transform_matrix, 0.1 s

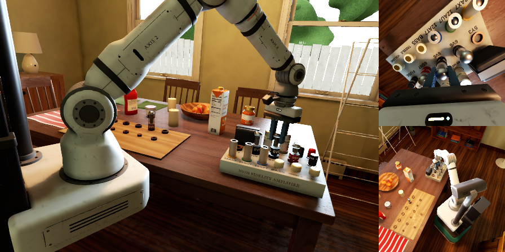R 613 -213 123, 0 0 -100, 10 99 0, 28. Base. Camera -117 -536 400, 65 69 -32, 74 -67 6
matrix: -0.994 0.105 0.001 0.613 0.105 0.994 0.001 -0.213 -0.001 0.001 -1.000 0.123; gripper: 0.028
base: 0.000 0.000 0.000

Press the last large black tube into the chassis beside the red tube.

matrix: -0.994 0.105 0.001 0.613 0.105 0.994 0.002 -0.213 -0.001 0.002 -1.000 0.115; gripper: 0.001
